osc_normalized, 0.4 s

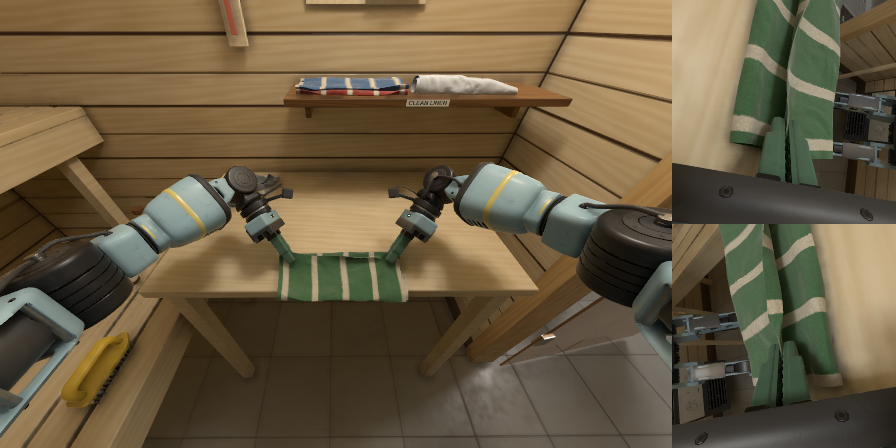R 571 -136 836, -44 55 -71, 85 1 -53, 2. L 570 113 835, -45 -55 -71, -85 1 53, 2. Base. Head 0 42. Camera 215 0 1263, 74 0 -67, 0 -100 0

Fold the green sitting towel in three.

[0.013, -0.045, -0.024, 0.001, 0.213, -0.001, 1.00, 0.010, -0.042, -0.017, 0.012, 0.163, -0.001, 1.00, 0.000, 0.000, 0.000, 0.000, 0.000]
